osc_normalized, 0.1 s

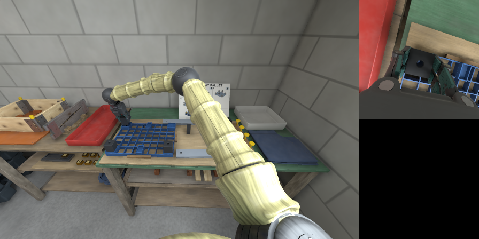R 998 -105 102, 30 -19 -93, -54 -84 -1, 49. Base. Head -31 35. Camera 126 -46 627, 70 -42 -57, -52 -86 0

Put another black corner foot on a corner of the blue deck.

[-0.003, 0.000, -0.031, -0.006, -0.011, 0.000, 0.27, 0.000, 0.000, 0.000, 0.000, 0.000]
